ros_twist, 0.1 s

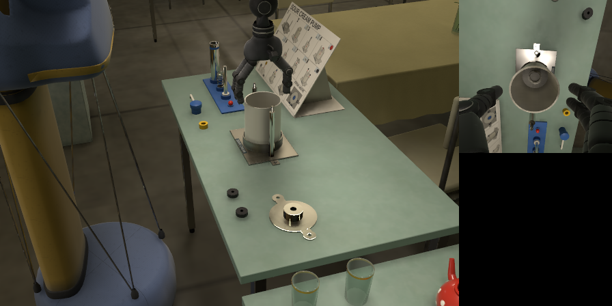R 604 -171 188, 0 1 -100, -99 -14 0, 125, tips 0 -75 176, 15 73 178, -15 73 178. Base. Camera 336 -1520 876, 10 83 -55, 99 -14 -3

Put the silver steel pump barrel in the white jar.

twist: {linear: {x: 0.002, y: 0.004, z: 0.084}, angular: {x: 0.00, y: 0.00, z: 0.00}}
gripper: {position: 0.126}
thumb: {thumb_x: 0.000, thumb_y: 0.000, thumb_z: 0.000}
index: {index_x: 0.000, index_y: 0.000, index_z: 0.000}
middle: {middle_x: 0.000, middle_y: 0.000, middle_z: 0.000}
cmd_vel: {linear: {x: 0.000, y: 0.000}, angular: {z: 0.00}}
